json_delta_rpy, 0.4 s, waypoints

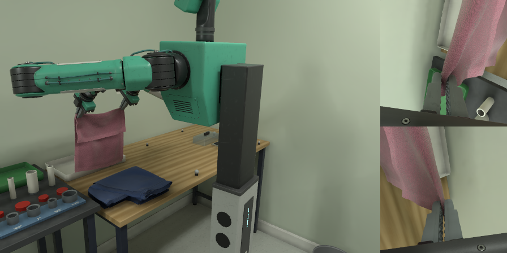R 624 -76 359, 64 -3 -77, 77 -5 64, 4. L 641 185 363, 64 -5 -77, -77 4 -64, 8. Base. Camera -574 985 702, 55 -79 -27, -81 -58 3

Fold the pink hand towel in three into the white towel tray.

{"right": {"position": {"x": -0.5, "y": -0.1, "z": -8.0}, "rotation": {"roll": 0.1, "pitch": 0.1, "yaw": 0.0}, "grip": 0.01}, "left": {"position": {"x": -0.5, "y": -0.1, "z": -7.1}, "rotation": {"roll": 0.0, "pitch": -0.1, "yaw": -0.1}, "grip": 0.05}, "base": {"forward": 0.0, "left": 0.2, "turn_left": 0.0}}
